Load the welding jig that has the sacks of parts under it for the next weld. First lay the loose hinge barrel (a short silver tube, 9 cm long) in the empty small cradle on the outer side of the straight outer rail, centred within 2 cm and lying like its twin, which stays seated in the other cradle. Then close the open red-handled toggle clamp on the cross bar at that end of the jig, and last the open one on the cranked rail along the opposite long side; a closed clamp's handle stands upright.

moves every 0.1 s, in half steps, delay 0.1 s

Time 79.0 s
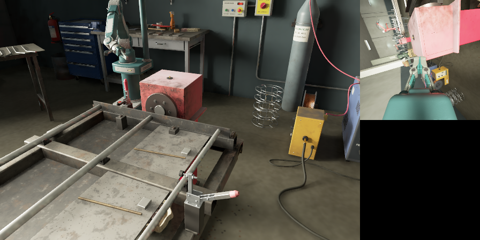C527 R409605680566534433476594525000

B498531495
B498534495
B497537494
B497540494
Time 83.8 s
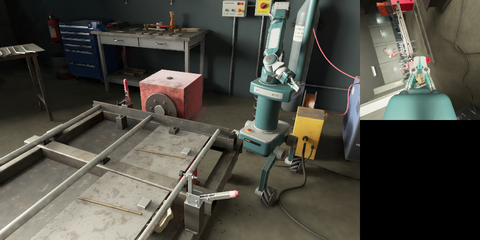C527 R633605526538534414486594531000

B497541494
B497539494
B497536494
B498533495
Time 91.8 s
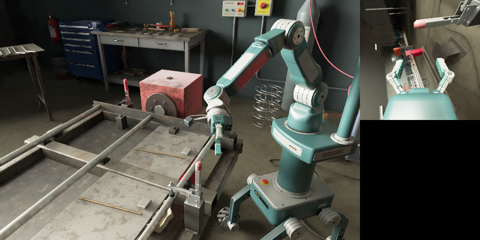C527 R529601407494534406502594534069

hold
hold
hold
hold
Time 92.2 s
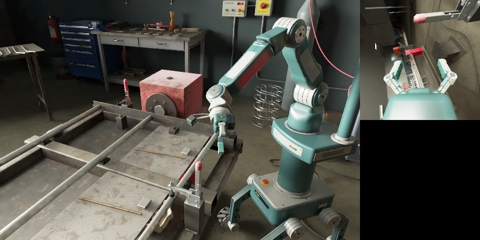C527 R530601407495534406502594534070

hold
hold
hold
hold
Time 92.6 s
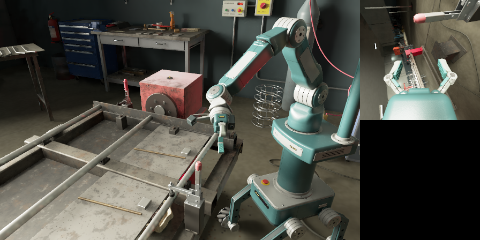C527 R530601407495534406502594534070

hold
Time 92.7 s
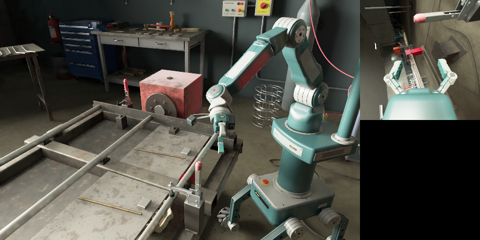C527 R530601407495534406502594534070

hold
hold
hold
hold
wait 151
done
